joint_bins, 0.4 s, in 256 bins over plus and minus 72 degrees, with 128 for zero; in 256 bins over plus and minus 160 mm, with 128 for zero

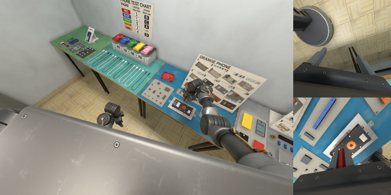R joints 37 0 -6 48 -36 -83 -85, 608 -194 93, 0 0 -100, -81 -59 0, 16. L joints -14 -7 17 110 -25 -96 -46, 309 287 64, 0 0 -100, 80 60 0, 94. Torso joints 945. Base. Camera 115 17 841, 50 13 -86, 26 -97 0

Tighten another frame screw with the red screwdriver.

124 123 130 134 164 124 174 1 128 128 128 128 128 128 128 218 128 128 128 128
